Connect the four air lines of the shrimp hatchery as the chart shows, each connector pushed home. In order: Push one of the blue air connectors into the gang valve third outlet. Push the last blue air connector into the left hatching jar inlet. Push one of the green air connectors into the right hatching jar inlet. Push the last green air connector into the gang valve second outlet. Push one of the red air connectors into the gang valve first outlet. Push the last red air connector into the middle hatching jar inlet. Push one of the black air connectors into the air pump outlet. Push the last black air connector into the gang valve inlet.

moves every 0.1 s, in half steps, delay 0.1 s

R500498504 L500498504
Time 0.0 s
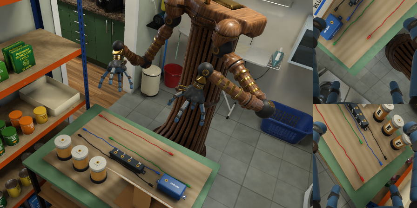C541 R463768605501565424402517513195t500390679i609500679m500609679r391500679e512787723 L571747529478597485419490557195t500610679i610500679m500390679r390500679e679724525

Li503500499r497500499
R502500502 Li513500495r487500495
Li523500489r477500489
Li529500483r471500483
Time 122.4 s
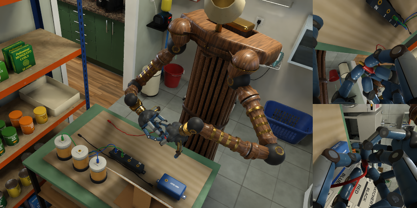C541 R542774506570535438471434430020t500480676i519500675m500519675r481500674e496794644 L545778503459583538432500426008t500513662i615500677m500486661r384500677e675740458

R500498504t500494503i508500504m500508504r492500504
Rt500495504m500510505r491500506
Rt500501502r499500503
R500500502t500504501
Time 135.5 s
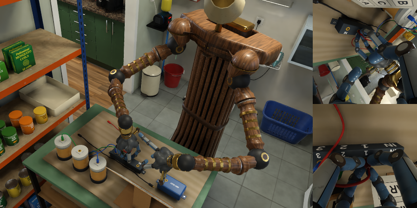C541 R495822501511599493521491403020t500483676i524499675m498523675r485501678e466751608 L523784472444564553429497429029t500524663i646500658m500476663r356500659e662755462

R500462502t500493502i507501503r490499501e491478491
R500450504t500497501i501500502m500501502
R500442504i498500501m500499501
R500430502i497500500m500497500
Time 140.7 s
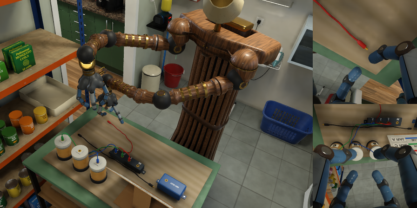C541 R446731516511599493521491403056t500462679i538500678m500538679r462500679e451689621 L452816590500600500433500426029t500524663i646500658m500476663r356500659e538728532

hold
L504520500
L504542498500498500500
L504554498
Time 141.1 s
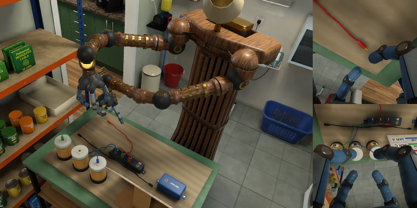C541 R446731516511599493521490403056t500462679i538500678m500538679r462500679e451689621 L452820590500600500433500425029t500524663i646500658m500476663r356500659e538731533

L504556498
L506550499
L504540498e502516518
L504534498
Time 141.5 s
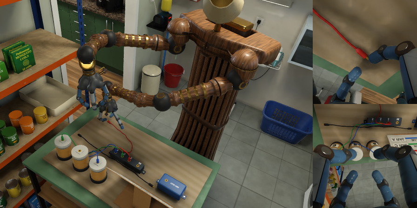C541 R446731516511599493521491403056t500462679i538500678m500538679r462500679e451689621 L452832589501600500434501425029t500524663i646500658m500476663r356500659e539736537

L504530498
L504522500
L504510500
L504502500
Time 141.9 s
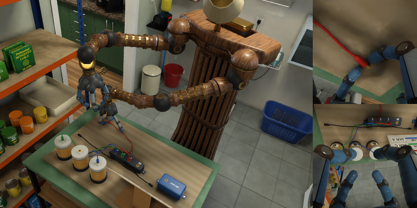C541 R446731516511599493521491403056t500462679i538500678m500538679r462500679e451689621 L452838589501600500434500425028t500524663i646500658m500476663r356500659e539739539

hold
R504498500 Lt500498500m500503500r498500498
Lt500495500m500505500
hold
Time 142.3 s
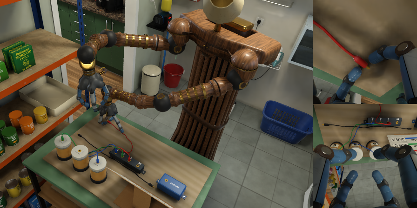C541 R446731516511599493521491403056t500462679i538500678m500538679r462500679e451689621 L452838589500600500434500425026t500523662i646500657m500477663r357500660e539739539

Lt500496500m500505500
Lt500496500m500505500
Lt500496500m500505500
Lt500496500m500505500
